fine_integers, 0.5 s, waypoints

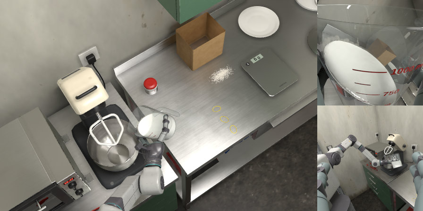R 448 -91 630, -24 97 -7, 96 23 -14, 126, tips 0 -75 146, 12 74 147, -12 74 147. L 504 599 213, 98 19 -5, 18 -76 63, 107, tips 0 61 146, 12 -65 147, -12 -61 147. Camera -52 378 1483, 44 15 -88, 20 -98 -7
44795,-9077,62982,-11508,-12788,-8921,12610,0,-7487,14559,1152,7361,14675,-1151,7361,14675,50395,59863,21289,18706,8750,19057,10668,0,6108,14630,1151,-6475,14681,-1152,-6066,14673

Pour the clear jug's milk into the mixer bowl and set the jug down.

44758,-9122,62992,-11494,-12791,-8937,12610,0,-7487,14560,1152,7360,14675,-1152,7360,14675,50243,59759,21485,18692,8764,19044,9215,0,2449,14575,1152,-3969,15083,-1151,-2945,14753
